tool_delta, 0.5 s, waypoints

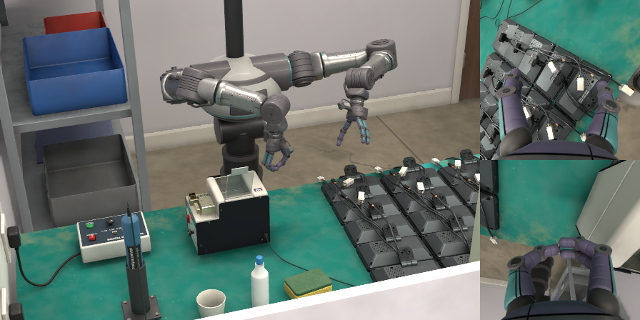R 59 1004 1724, 0 100 0, -80 0 -61, 0, tips 0 -6 84, 8 4 84, -8 5 85. L 263 981 1820, -17 77 -62, -61 41 68, 83, tips 0 50 96, 8 -49 97, -8 -49 97. Camera 1912, -2 49 87, 100 3 0

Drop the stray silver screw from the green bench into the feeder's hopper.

R500555465500500432501t500502498i500497498m500497498 L500500500t500500500i500500500m500500500
